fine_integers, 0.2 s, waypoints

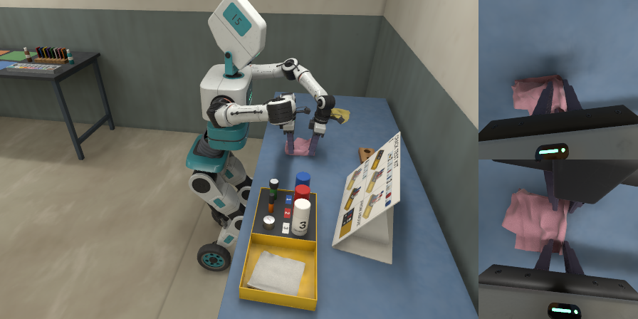R 364 -99 29, 14 -1 -99, -3 -100 0, 26. L 459 -101 29, -14 0 -99, -3 -100 0, 26. Base. Camera 331 -1447 888, -14 81 -57, 99 16 -1
36356,-9911,2866,31297,-458,2205,2623,45871,-10097,2852,-31307,406,2207,2646,0,0,0

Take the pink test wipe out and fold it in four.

36388,-10108,3466,31368,-348,2106,2623,45871,-10097,3452,-31288,400,2121,2646,-1,-1,9
